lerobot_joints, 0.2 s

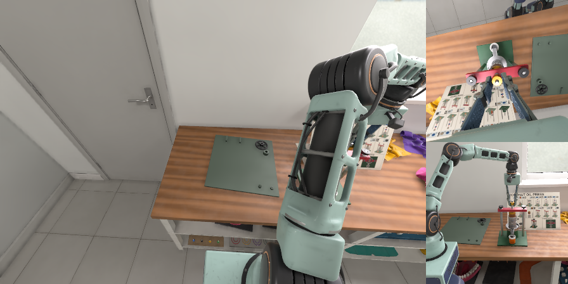R joints 11 46 -52 73 36 78 114, 472 -380 280, 0 0 -100, -7 100 0, 26. Torso joints 399. Base. Camera 1 139 738, 70 4 -71, 6 -100 0
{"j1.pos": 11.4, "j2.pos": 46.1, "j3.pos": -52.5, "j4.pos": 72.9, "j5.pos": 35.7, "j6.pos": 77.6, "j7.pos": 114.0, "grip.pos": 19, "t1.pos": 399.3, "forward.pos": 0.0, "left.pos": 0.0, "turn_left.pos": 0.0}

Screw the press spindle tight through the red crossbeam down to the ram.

{"j1.pos": 11.1, "j2.pos": 46.4, "j3.pos": -52.8, "j4.pos": 72.9, "j5.pos": 36.0, "j6.pos": 77.6, "j7.pos": 116.3, "grip.pos": 12, "t1.pos": 399.3, "forward.pos": -0.1, "left.pos": -0.1, "turn_left.pos": 0.0}
